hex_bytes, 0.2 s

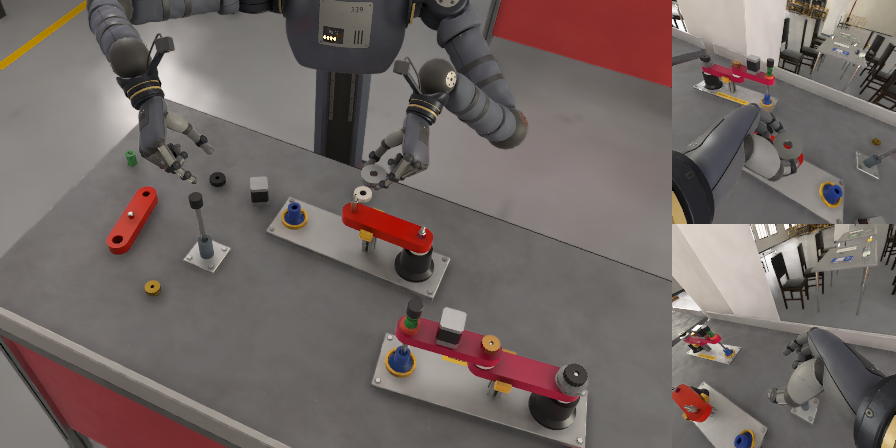R -204 815 816, 74 64 -19, -25 0 -97, 40, tips 15 9 124, 15 84 126, 6 44 75, -10 40 66, -21 39 60. L 120 880 864, -69 69 -21, -30 -1 95, 26, tips 16 -18 124, 15 -72 125, 6 -45 63, -10 -42 56, -22 -42 51. Base. Camera 1077, 4 77 64, 100 -5 0

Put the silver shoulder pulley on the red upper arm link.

8008008008008008009608008008008008008008008008008008008008008008006F86137328EA7F0737E27800800800800800800800800800800800800800800800800800800
